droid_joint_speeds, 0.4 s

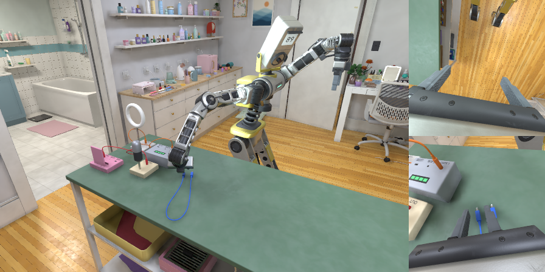R joints 80 115 -138 49 -59 97 160, -126 -612 857, -37 61 -70, 86 52 0, 32. L joints 132 3 -100 70 -48 98 -114, 403 -32 1198, 0 0 -100, 0 100 0, 110. Torso joints 402. Base. Camera 521 -1390 1485, -51 75 -42, 83 55 -2

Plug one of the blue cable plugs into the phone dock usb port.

[0.21, -0.02, -0.15, -0.11, -0.07, 0.06, -0.02, 0.71, 0.00, 0.00, 0.00, 0.00, 0.00, -0.01, 0.00, 0.00, 0.002, 0.000, 0.000, 0.000]
